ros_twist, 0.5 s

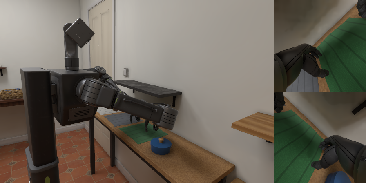R 506 -108 58, 0 0 -100, 100 -8 0, 51, tips 13 8 105, 17 71 105, 3 71 105, -10 71 102, -22 70 93. L 524 79 53, 0 0 -100, -100 9 0, 50, tips 13 -8 105, 18 -71 106, 3 -71 105, -10 -72 102, -23 -73 92. Base. Camera -204 -803 519, 63 75 -20, 77 -64 3

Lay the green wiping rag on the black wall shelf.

right_twist: {linear: {x: 0.017, y: -0.001, z: -0.061}, angular: {x: 0.00, y: 0.01, z: -0.01}}
right_gripper: {position: 0.051}
right_thumb: {thumb_x: 0.000, thumb_y: 0.000, thumb_z: 0.000}
right_index: {index_x: 0.000, index_y: 0.000, index_z: 0.000}
right_middle: {middle_x: 0.000, middle_y: 0.000, middle_z: 0.000}
right_ring: {ring_x: 0.000, ring_y: 0.000, ring_z: 0.000}
right_little: {little_x: 0.000, little_y: 0.000, little_z: 0.000}
left_twist: {linear: {x: 0.013, y: -0.002, z: -0.051}, angular: {x: 0.00, y: 0.00, z: 0.00}}
left_gripper: {position: 0.050}
left_thumb: {thumb_x: 0.000, thumb_y: 0.000, thumb_z: 0.000}
left_index: {index_x: 0.000, index_y: 0.000, index_z: 0.000}
left_middle: {middle_x: 0.000, middle_y: 0.000, middle_z: 0.000}
left_ring: {ring_x: 0.000, ring_y: 0.000, ring_z: 0.000}
left_little: {little_x: 0.000, little_y: 0.000, little_z: 0.000}
cmd_vel: {linear: {x: 0.000, y: 0.000}, angular: {z: 0.000}}
